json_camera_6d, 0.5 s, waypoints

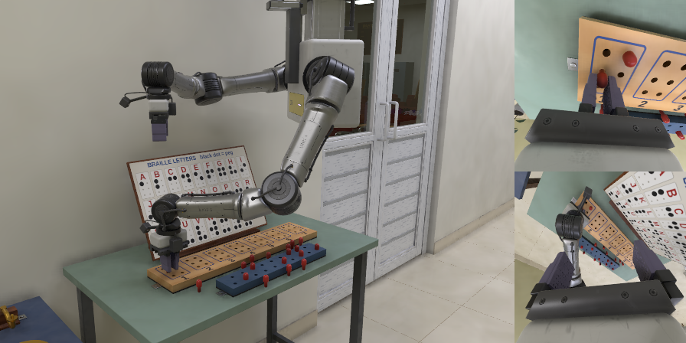R -285 -109 1301, -1 97 22, -15 -22 96, 94. L -254 273 1287, -1 97 22, 73 -15 67, 14. Base. Camera 581, 1 -98 -22
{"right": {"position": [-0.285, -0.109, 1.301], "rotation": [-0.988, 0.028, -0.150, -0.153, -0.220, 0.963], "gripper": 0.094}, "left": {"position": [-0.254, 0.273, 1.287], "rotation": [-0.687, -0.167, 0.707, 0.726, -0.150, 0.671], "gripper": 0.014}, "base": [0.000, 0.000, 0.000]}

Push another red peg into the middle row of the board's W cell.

{"right": {"position": [-0.285, -0.109, 1.302], "rotation": [-0.988, 0.028, -0.150, -0.153, -0.220, 0.963], "gripper": 0.094}, "left": {"position": [-0.254, 0.288, 1.290], "rotation": [-0.688, -0.165, 0.707, 0.726, -0.149, 0.671], "gripper": 0.000}, "base": [0.000, 0.000, 0.000]}
